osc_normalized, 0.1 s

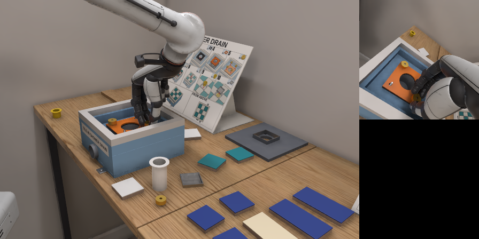R 386 -411 99, -2 1 -100, 83 56 -1, 14, tips 21 49 177, 33 84 178, 9 85 178, -14 57 87, -30 57 78. Base. Camera -486 -464 492, 91 -4 -41, -3 -100 1

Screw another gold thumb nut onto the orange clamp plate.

[0.000, 0.000, 0.000, -0.003, 0.004, -0.288, 1.00, 0.000, 0.000, 0.000, 0.000, 0.000, 0.000, 0.000, 0.000, 0.000, 0.000, 0.000, 0.000, 0.000, 0.000, 0.000, 0.000, 0.000, 0.000]
